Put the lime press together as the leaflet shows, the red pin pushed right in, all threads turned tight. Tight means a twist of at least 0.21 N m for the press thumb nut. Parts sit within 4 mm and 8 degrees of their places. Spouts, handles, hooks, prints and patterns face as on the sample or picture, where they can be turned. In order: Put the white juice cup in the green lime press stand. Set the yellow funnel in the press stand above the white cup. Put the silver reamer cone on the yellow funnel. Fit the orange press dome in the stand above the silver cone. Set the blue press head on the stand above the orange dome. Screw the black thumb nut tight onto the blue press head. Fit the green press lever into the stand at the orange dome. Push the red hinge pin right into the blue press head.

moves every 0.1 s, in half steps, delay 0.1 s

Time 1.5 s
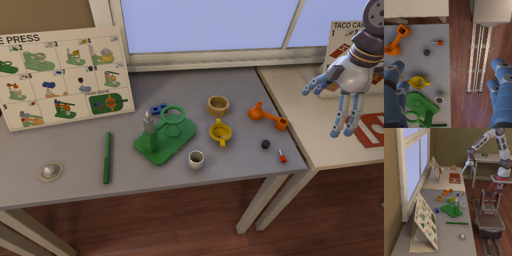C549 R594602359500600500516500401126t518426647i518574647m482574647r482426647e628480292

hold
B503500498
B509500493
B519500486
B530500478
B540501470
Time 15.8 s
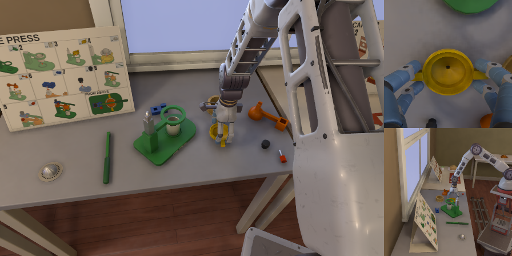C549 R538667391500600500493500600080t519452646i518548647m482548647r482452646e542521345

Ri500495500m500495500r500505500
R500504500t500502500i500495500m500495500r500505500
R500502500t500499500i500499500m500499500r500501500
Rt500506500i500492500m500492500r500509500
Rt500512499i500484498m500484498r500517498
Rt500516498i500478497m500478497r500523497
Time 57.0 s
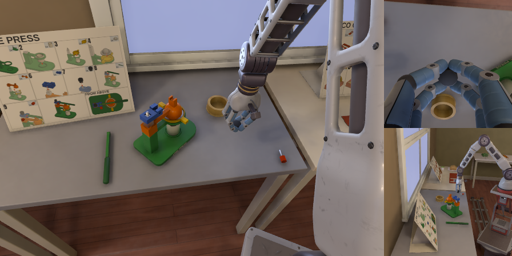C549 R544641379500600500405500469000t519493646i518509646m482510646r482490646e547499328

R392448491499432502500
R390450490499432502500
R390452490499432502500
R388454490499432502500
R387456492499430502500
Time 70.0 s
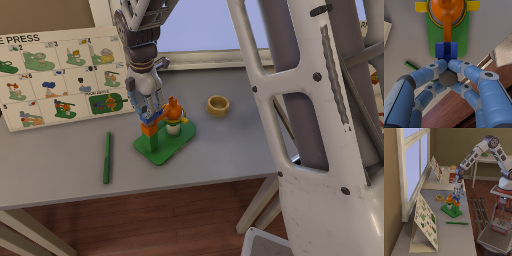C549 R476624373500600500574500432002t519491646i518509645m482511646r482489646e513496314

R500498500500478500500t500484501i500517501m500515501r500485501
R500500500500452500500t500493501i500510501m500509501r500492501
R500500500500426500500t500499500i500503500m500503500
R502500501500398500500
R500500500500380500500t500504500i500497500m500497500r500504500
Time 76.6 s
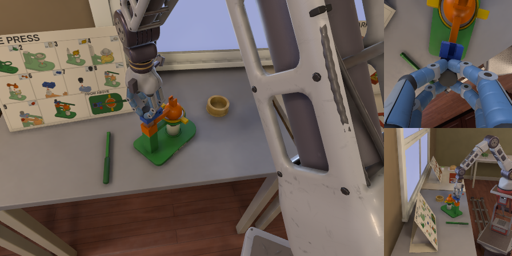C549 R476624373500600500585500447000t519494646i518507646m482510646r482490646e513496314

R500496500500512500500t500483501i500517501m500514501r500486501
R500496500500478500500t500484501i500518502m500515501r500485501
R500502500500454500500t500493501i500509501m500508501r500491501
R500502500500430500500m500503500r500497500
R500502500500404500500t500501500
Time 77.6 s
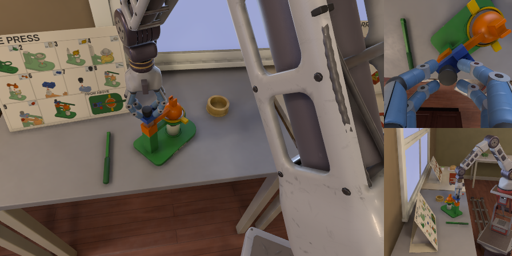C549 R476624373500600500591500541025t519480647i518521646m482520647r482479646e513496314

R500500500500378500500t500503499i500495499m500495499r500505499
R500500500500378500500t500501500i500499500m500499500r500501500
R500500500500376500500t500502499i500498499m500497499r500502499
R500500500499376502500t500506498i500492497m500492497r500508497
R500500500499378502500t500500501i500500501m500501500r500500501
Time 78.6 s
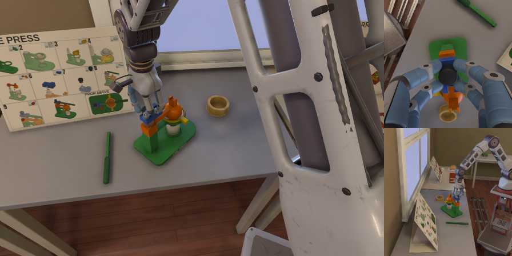C549 R476623373500600500424500565016t519484646i518516647m482516646r482484647e513496314

R500500500500376500500
R500500500500378500500
R500500500500378500500
R500500500500390500500t500503500i500496500m500497500r500504500
R500500500500412500500t500505500i500494500m500496500r500506500
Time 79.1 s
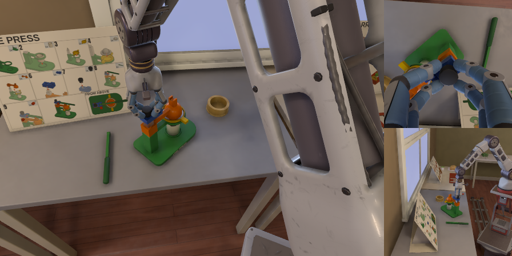C549 R476623373500600500406499465017t519484646i518516647m482516646r482484647e513496314

R500500500502444501500m500496500
R500500500500474500500t500505500i500494499m500496500r500506499
R500500500500492500500t500505500i500493499m500495500r500506499
Rt500501500m500501500
Rt500499500i500493499m500501500r500506500
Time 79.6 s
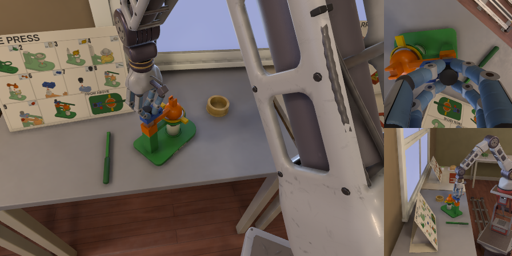C549 R476623373500600500430499428005t519490647i518511647m482512647r482490647e513496314

R500502500500504500500t500505498i500491496m500493497r500507497
R500500500500518500500t500517492i500476487m500476489r500523488
R500500500500538500500t500528484i500462473m500462476r500537474
R500500500500562500500t500532478i500455463m500456466r500544464
R502498501500580500500
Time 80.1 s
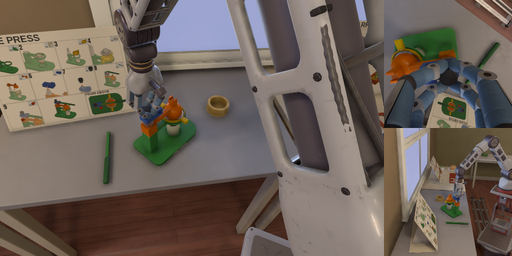C549 R476624373500600500422500437000t519495645i518507646m482508645r482493646e513496314

R502498501500588500500t499525483i500460469m500463472r500539470
R502496501500590500500t498527481i500457465m500460468r500542466
R502496501500592500500
R500496500500592500500
R500496500500592500500
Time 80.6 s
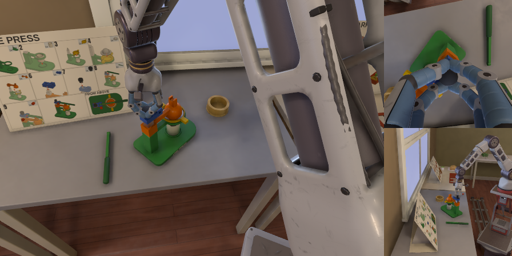C549 R476624373500600500401500514000t520497644i518507646m482506645r482495645e513496314

R500496500500592500500
R502496501500592500500r500541466
R502496501500592500500
R502496501500592500500
R500496500500590500500
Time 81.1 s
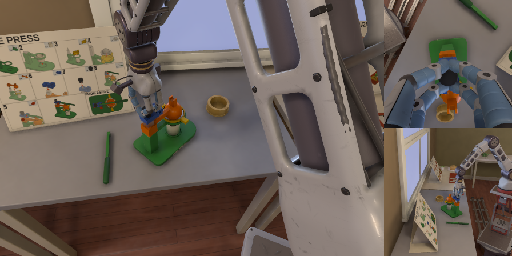C549 R476624373500600500434500575000t520496644i518506645m482507645r482496645e513496314

R500500500500468500500
Rt499529480
hold
hold
Ri500455464
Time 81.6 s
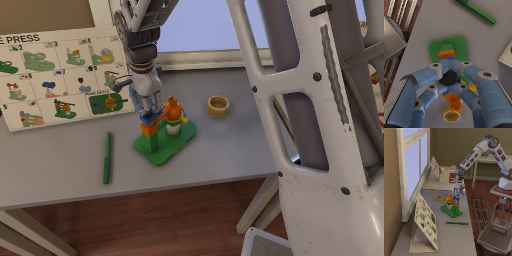C549 R476624373500600500435500576000t520498643i518508646m482503644r482494646e513496314

R501498498500496500500t498522484i500459469m500466473r500538470
R501498498500490500500t498505495i500479487m500485490r500519488
R501498498500484500500t499485502i500506499m500511501r500492499
R501500498500482500500t499477503i500517500m500521502r500482501
R501498498500484500500t499475504i500519501m500525503
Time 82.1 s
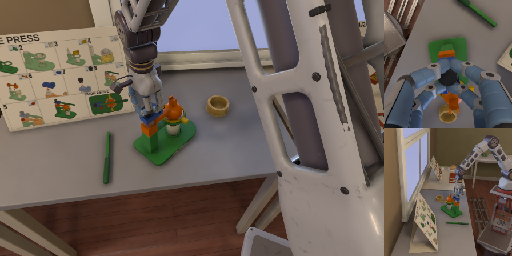C549 R476624373500600500430500572000t520495642i518510645m482504643r482490645e513497314

Rt498481503i500518502m500526504r500487502
Rt499496501i500508501m500513502r500495501
Rt499502500i500500501m500501500
Ri500497500m500496500
R500498500
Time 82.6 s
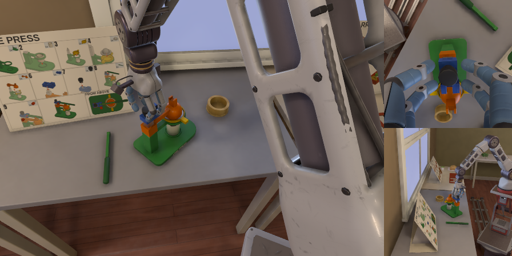C549 R476624373499600500426500568037t518474647i518527647m482528647r482475647e513496314

R500490500t500501500
R498478499500504500500
R494466498500516500500
R485458500500530500500t500502500i500499500m500498500r500502500
R475464498500550500500t500505500i500495500m500495500r500506500
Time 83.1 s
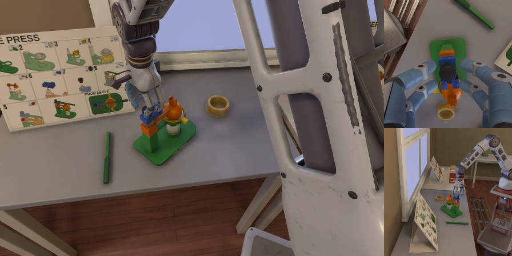C549 R475619373499600500431500573034t518475647i518525646m482525647r482475647e514495312

R465476497500566500500t500505500m500495500
R456494494500574500500t500504500i500495500m500495500
R451506495500578500500t500503499i500495499m500495499r500506498
R449520496500578500500t500511496i500484494m500483494r500517493
R449528496500578500500t500501500i500499500m500499500r500501500
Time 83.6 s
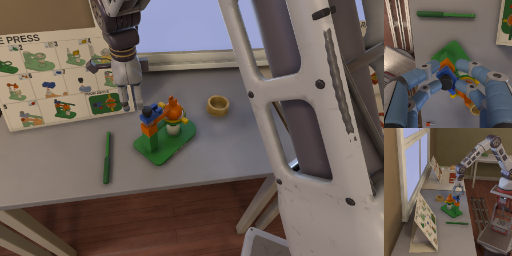C549 R465616372500600500483500599020t518482646i518518646m482518646r482483646e510495310

R449540496500578500500r500495502
R447550494499578502500t500495502m500508503
R447562494499578502500
R447570494500578500500
R449582496500578500500
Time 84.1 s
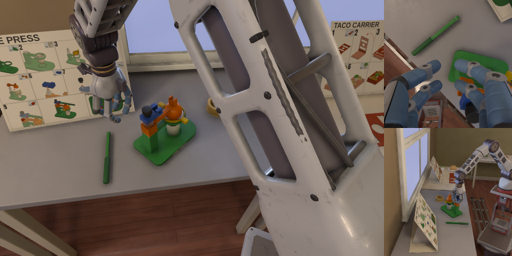C549 R452628371500600500549500587020t518482646i518518646m482518647r482482646e500504314

R451590497500576500500
R455598496499574502500
R459600496501568503500
R468600496502560501500
R473594498500552500500
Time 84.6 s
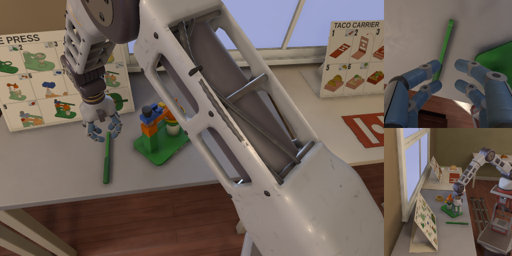C549 R441651370500600500591500542020t518482646i518518646m482518647r482482646e488521320

R484574499500538500500
R490548499502524501500
R496522501502512501500
R498510499
hold
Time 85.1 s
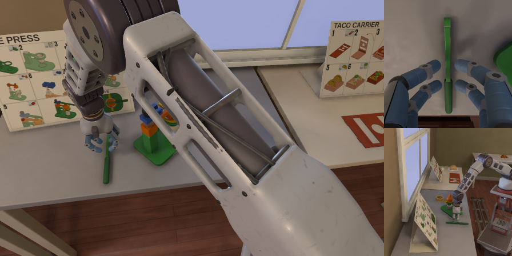C549 R437665370500600500598500518020t518482646i518518646m482518647r482482646e482533323

hold
hold
R502508501
R500518500
R500528500
R500532500
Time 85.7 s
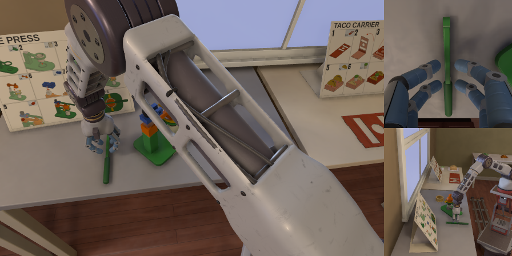C549 R437668370500600500598500518020t518482646i518518646m482518647r482482646e482534323

R500526500
R500518500t500501500i500499500m500498500r500501500
R500510500t500504500i500496500m500495500r500505500
R500506500m500495500
R500502500t500504500i500496500m500495500r500505500
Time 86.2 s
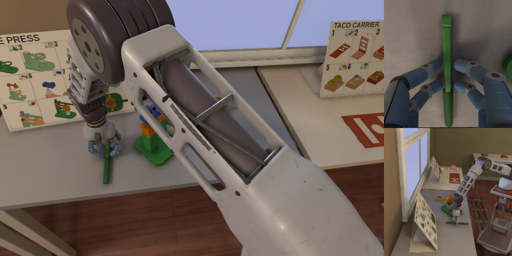C549 R437673370500600500598500518015t518485646i518516646m482516647r482484647e481539324

R500502500t500504500i500496500m500495500r500505500
Rt500504500i500496500m500495500r500505500
Rt500504500i500496500m500497500r500502500
Rt500501500i500499500m500497499r500502499
Rt500509496i500486494m500484493r500515493
Rt500518490i500474486m500472484r500527485
R500494500t500524486i500467479m500465477r500534478
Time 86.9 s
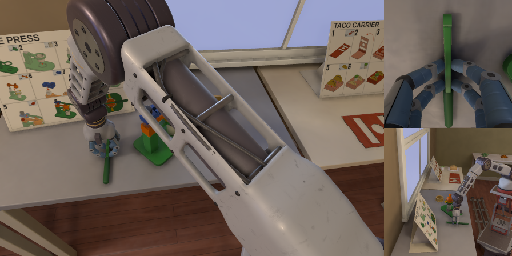C549 R437673370500600500598500518006t518489647i518512646m482511647r482489647e481539324

R500480500t500523487i500468480m500466478r500534479
R500454500500498500500m500467479
R502426501500492500500t500522488r500533480
R508400501500486500500
R515386500500480500500
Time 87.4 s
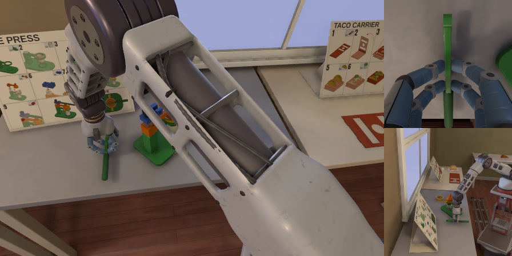C549 R438665370500600500598500520004t518491646i518510646m482510646r482490646e483533323

R521382498500474500500
R528384498500466500500
R540386500498458499500
R549390505498450499500
R560398509500442500500
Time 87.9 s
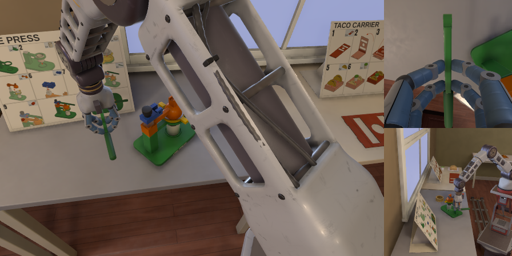C549 R444637369500600500590500544004t518491646i518510646m482510646r482490646e493512316

R568406511500432500500
R577418516501424498500
R581430522501420498500
R583446528500416500500
R583462535498416499500
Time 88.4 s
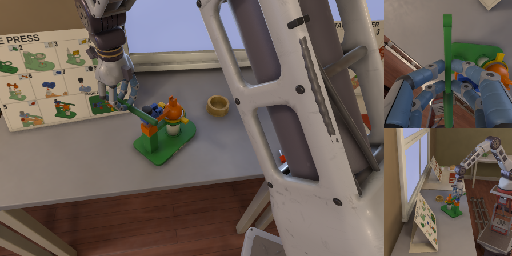C549 R461614373500600500549500587004t518491646i518510646m482510646r482490646e508497311

R582478540500414500500
R578490544500414500500
R575504549500414500500
R569518553501416498500
R563534553501418498500
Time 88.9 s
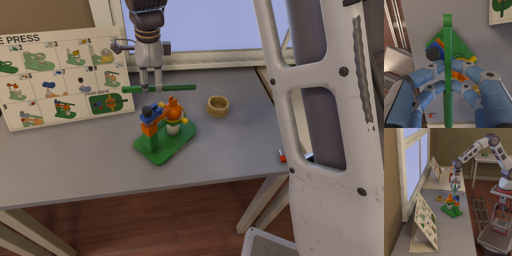C549 R481609383499600500478500598004t518491646i518510646m482510646r482490646e519493314

R553548550500422500500
R539554542500434500500
R523546526500454500500
R510530514500474500500
R505514506502488501500
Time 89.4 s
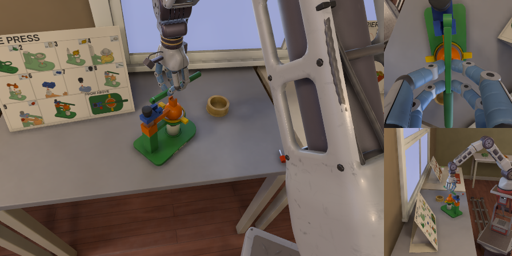C549 R493620394500600499427500568004t518491646i518510646m482510646r482490646e522501324

hold
hold
hold
hold
R499500497497500501500
R499502497
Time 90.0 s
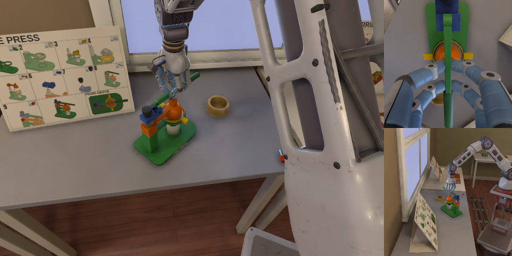C549 R494622395500600500423500564004t518491646i518510646m482510646r482490646e522501325

R501506498
R500510500
R500512500
R500510500
R500510500500498500500
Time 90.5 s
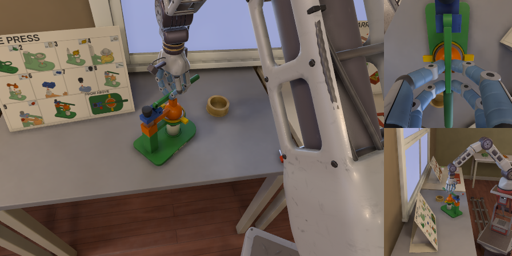C549 R494624394499600499423500564004t518491646i518510646m482510646r482490646e522503326

R500510500
R500512500
R500510500
R500512500
R500510500
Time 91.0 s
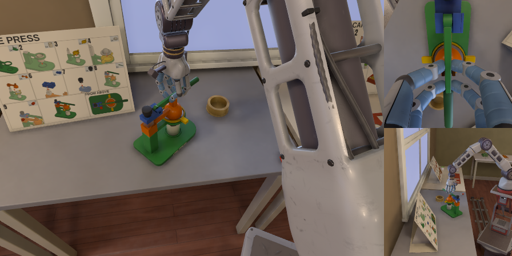C549 R494628394499600499423500564004t518491646i518510646m482510646r482490646e521504327

R500508500
hold
hold
Rt500518491i500472484m500472485r500528485
Rt500514494i500476488m500479489r500525488
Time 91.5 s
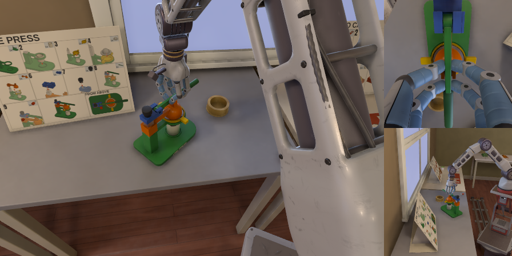C549 R494629394499600499423500564004t518491646i518510646m482510646r482490646e521505327

Rt500492504i500501502m500501502r500499502
Rt500459507i500537507m500533507r500463507
Rt500443502i500552504m500552504r500445503
Rt500453497i500546500m500548500r500446497
Rt500473494i500535493m500536493r500466493
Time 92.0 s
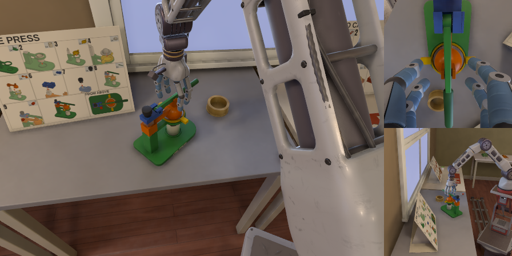C549 R494629394499600499423500564089t518444652i518549653m482547653r482450653e521505327

Rm500520494
Rt500494498
hold
Rt500502500i500499500m500500499r500501500
R507490498500508500500t500508500i500495500m500496500r500504500
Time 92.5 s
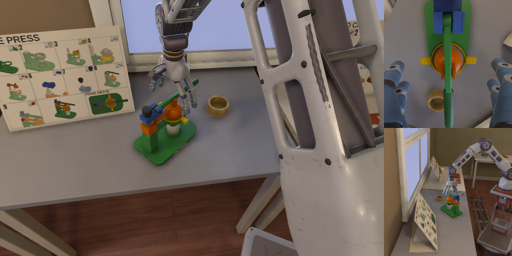C549 R494629394499600499423500564126t518426647i518574646m482573647r482427647e521505327

R516476497500516500500t500511500i500492500m500492500r500508500
R537462489500534500500t500510499i500491500m500491500r500509500
R562458482498552499500t500508500i500490500m500490500r500510500
R588468473498566499500t500506500i500490500m500490500r500510500
R604486470498572499500t500505500i500489500m500489500r500511500
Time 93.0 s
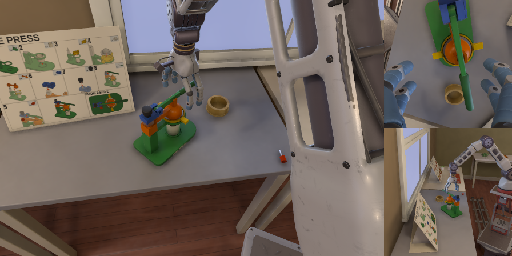C549 R503621392499600499443500582104t518441647i518561647m482561647r482439647e526499324

R610508464501572498500t500505500i500489500m500489500r500511500
R612520464501570498500t500505500i500489500m500489500r500511500
R610530464499568497500t500506499i500489495m500489496r500511496
R611536468498568499500t500507500i500489491m500489492r500511492
R609542467501566498500t500508499i500489488m500489488r500511488
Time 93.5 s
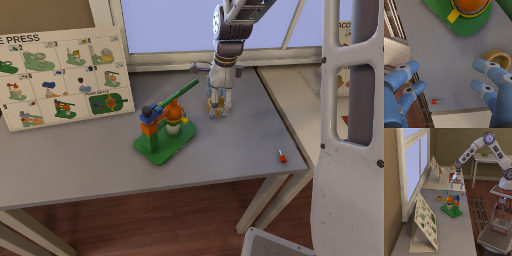C549 R530625383499600499501501600077t518450647i518543644m482543645r482457645e539492320

R607544467501564498500t500509495i500490488m500490487r500510487
R605548466499562497500t500509491i500490492m500490491r500509491
R605552466498562499500t500509489i500490496m500490496r500509496
R603556467501562498500t500509489i500497499m500497499r500503499
R600556469501560498500t500509493i500496500m500496500r500504500
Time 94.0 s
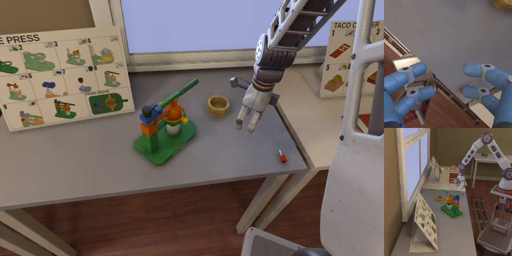C549 R560638373499600499559501581044t518466634i518526631m482526631r482473631e556495324

R598560468501560498500t500508496i500497500m500497500r500503500
R598564468501560498500t500507499r500503500
R594568469501560498500t500496502i500498499m500498499r500502499
R591572472501560498500t500503500i500499500m500499500r500501500
R581576475500560500500
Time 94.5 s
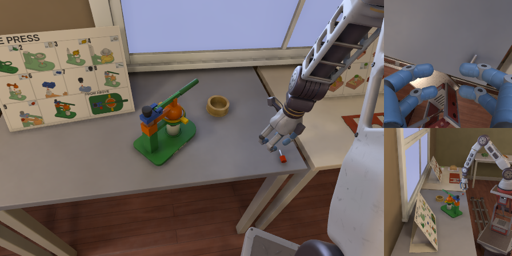C549 R581653366500600500589501545035t518472632i518523630m482523630r482476630e570502329

R570578478500556500500
R549568484501544498500
R530552491501530498500
R514528496501516498500
hold
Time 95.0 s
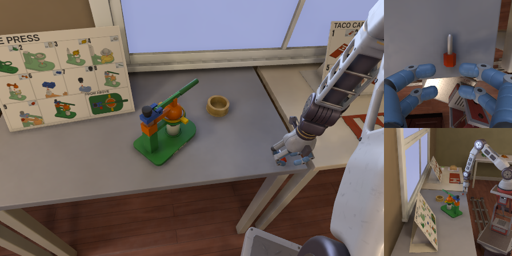C549 R595669362500600500600500508030t518477631i518523630m482523631r482477631e584515336

hold
hold
R500510500
R500520500
R500530500
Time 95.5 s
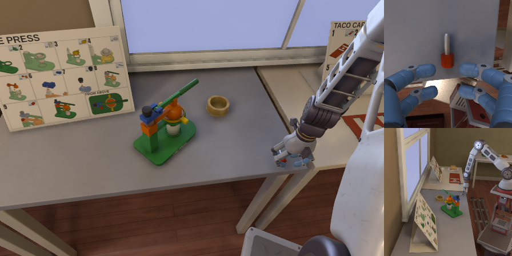C549 R595671362500600500600500507030t518477631i518523630m482523631r482477631e584517336

R500530500
R500526500
R499518502
R499510502
R500506500t500501500i500498500m500498500r500502500
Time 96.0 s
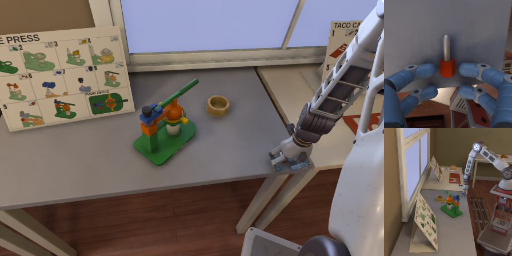C549 R595677362500600500600500507030t518477631i518523630m482523630r482477631e586522339

Rt500500499r500502499
R500502500t500503499i500495498m500495498r500505498
R500502500t500502500i500498500m500498500r500502500
Rt500504501i500496501m500496501r500504501
Rt500504501i500496501m500496501r500504501
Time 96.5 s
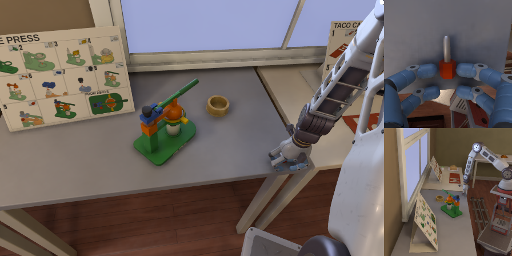C549 R595678362500600500600500507024t518479630i518519630m482519630r482480630e586523340

Rt500504500i500495500m500495500r500504500
Rt500504500i500495500m500495500r500505500
Rt500499500i500500499m500495500r500505500
Ri500501499m500495500r500505500
Rm500495500r500505500
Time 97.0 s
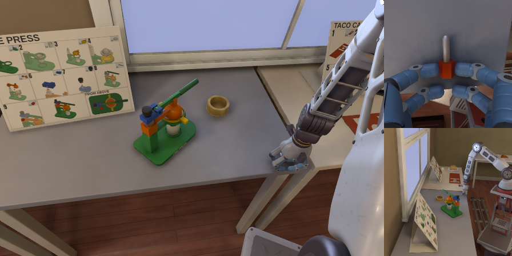C549 R595678362500600500600500507020t518481631i518517631m482511631r482488630e586523340

Rm500495500r500505500
Rm500495500r500505500
Rm500495500r500505500
Rt500504499i500497499m500498499r500502499
Rt500508497i500492497m500493495r500507496
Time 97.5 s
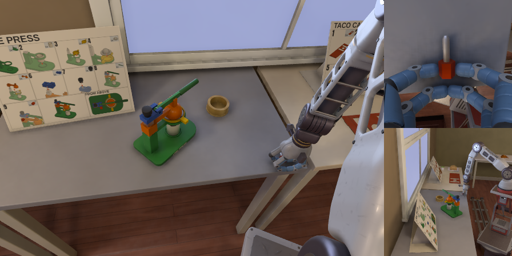C549 R595678362500600500600500507020t518482631i518517630m482506631r482493631e586523340

Rt500511495i500487494m500489492r500511492
Ri500487493m500488492r500511492
Rt500509496i500486494r500512493
Ri500487494
hold
